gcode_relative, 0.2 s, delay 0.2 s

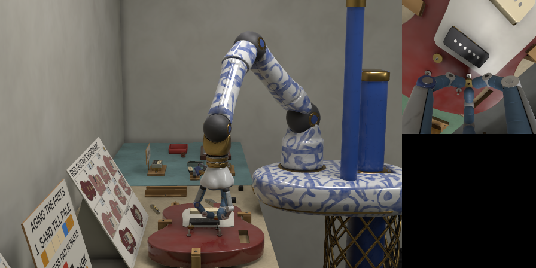R 354 377 83, 0 -1 -100, -100 -10 0, 13, tips 0 -15 132, 12 8 132, -12 7 132. Base. Camera 387 1869 600, 1 -98 -19, -100 -1 -1

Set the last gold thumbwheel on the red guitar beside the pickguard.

G91 G1 X-0.1 Y0.4 Z-0.5 A0.0 B-0.2 C0.1 S0.0
M100 (middle) -1.1 -0.1 0.9
